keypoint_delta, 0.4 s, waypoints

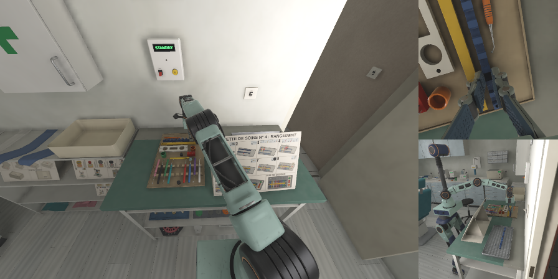R -122 642 698, 0 100 9, -4 -9 100, 14. Base. Camera 683, 0 69 73, 100 0 0

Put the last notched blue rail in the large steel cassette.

R520470499500500508500500496 B500500500
